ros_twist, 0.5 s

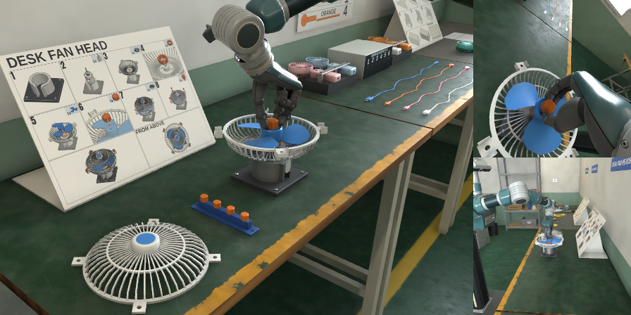R 522 19 132, 0 -1 -100, -17 -98 1, 22, tips 15 28 124, 24 66 126, 6 65 125, -10 43 56, -22 41 51. Base. Camera -6 750 478, 58 -69 -43, -76 -65 2

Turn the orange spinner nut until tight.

twist: {linear: {x: -0.001, y: 0.001, z: 0.002}, angular: {x: 0.00, y: 0.01, z: 1.91}}
gripper: {position: 0.039}
thumb: {thumb_x: 0.000, thumb_y: -0.015, thumb_z: 0.000}
index: {index_x: 0.000, index_y: 0.017, index_z: 0.000}
middle: {middle_x: 0.000, middle_y: 0.019, middle_z: 0.001}
ring: {ring_x: 0.000, ring_y: -0.004, ring_z: 0.012}
little: {little_x: -0.001, little_y: -0.003, little_z: 0.009}
cmd_vel: {linear: {x: 0.000, y: 0.000}, angular: {z: 0.000}}
